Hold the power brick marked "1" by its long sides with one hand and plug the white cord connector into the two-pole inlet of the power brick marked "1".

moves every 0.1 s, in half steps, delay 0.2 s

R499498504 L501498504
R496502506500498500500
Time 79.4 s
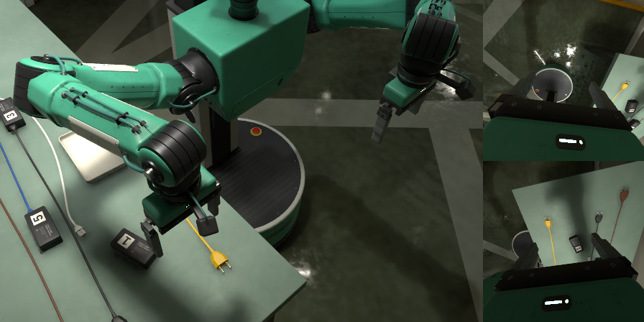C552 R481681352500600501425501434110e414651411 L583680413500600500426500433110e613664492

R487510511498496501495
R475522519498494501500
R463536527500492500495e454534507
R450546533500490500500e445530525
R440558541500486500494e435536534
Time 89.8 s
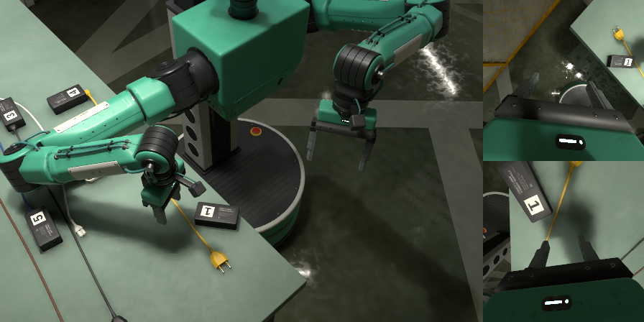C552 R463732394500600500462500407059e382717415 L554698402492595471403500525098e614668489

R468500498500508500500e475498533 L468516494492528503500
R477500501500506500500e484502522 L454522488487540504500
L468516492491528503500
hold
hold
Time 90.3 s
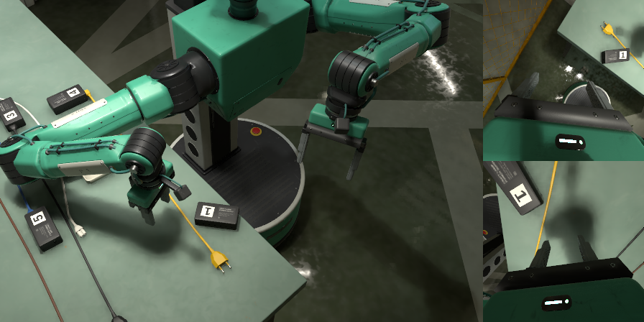C552 R457732393500600501458501409056e379718420 L546702399483593468412500547098e614674486

hold
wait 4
L499498504
hold
hold
L501496504
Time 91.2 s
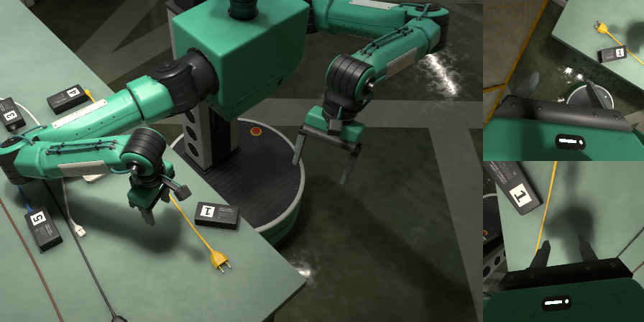C552 R457732393500600501458501409056e379718420 L546702400482593468412500547098e614674486

hold
R501498502
R505498503
R509498501500498500500
R511500501499496498500
R513500500501494497500e511504488
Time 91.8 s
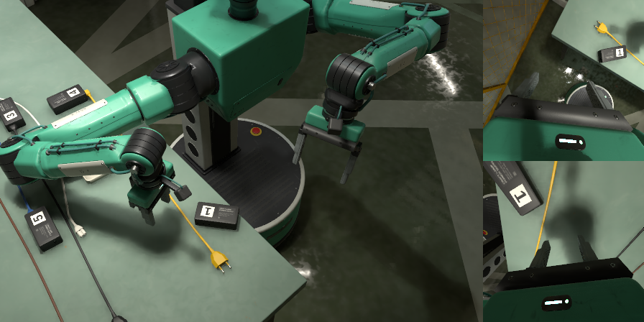C552 R458732393500600501458501409056e379717419 L546702400482593468412500547098e614674487

R517498501502492499500e513504481
R521498499502492499500e516500478
R523498499502492499500e516496478
R523498499502492499500e515494480
R525496498502490499500e520492477
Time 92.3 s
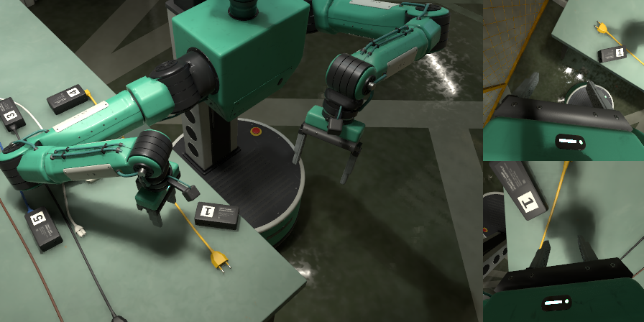C552 R463733393501600502464502407056e382717415 L546702400482593468412500547098e614674487

R527494499500490500500e520488477
R529494499500490500500e522486476
R529492499501490502500e519478475
R527492497501488502500e520476477
R527490497499488503500e520474477
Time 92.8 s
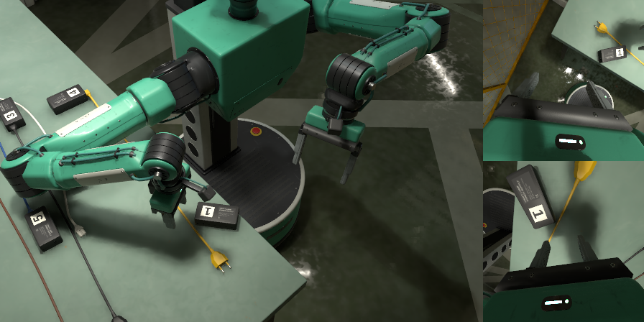C552 R470732391501600503472503404056e388714408 L546702400482593468412500547098e614674487

R525488498497490505500e522472478
R522486497497492505500e521466480 Le497502499
R520486496497492505500e520462485
R516480492496492508500e519448487
R512480492496494508500e515448493
